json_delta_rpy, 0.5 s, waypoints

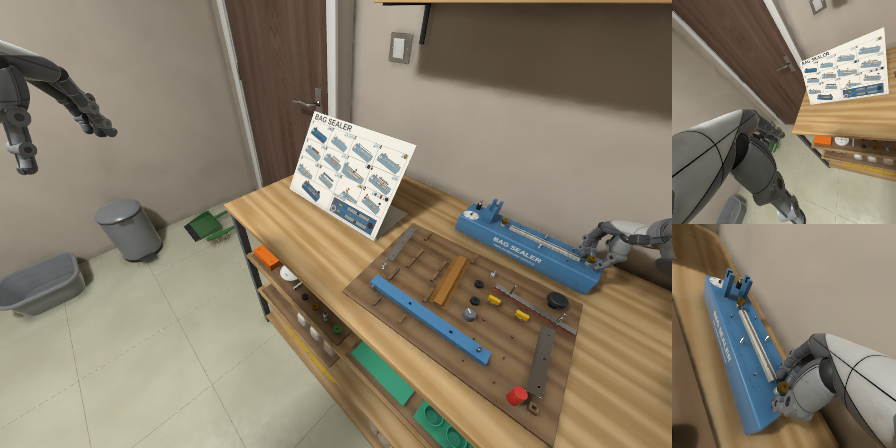R 613 -601 83, 3 -1 -100, 99 -12 4, 24, tips 15 32 134, 26 74 136, 7 70 135, -11 43 71. L 473 397 414, 0 0 -100, -100 0 0, 104, tips 9 10 133, 25 -112 135, 6 -113 135, -11 -113 131. Base. Camera 140 3 568, 76 5 -65, 6 -100 0

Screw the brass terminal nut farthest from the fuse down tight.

{"right": {"position": {"x": 5.3, "y": -4.3, "z": 1.1}, "rotation": {"roll": 0.1, "pitch": -0.3, "yaw": 3.0}, "grip": 0.17, "thumb": {"thumb_x": -0.2, "thumb_y": -0.5, "thumb_z": 0.1}, "index": {"index_x": 0.1, "index_y": -11.5, "index_z": -3.0}, "middle": {"middle_x": 0.1, "middle_y": 0.4, "middle_z": 0.2}, "ring": {"ring_x": 0.0, "ring_y": 0.0, "ring_z": 0.1}}, "left": {"position": {"x": -1.2, "y": 1.2, "z": 0.1}, "rotation": {"roll": -0.1, "pitch": -0.1, "yaw": 0.0}}, "base": {"forward": -0.1, "left": 0.1, "turn_left": 0.0}}
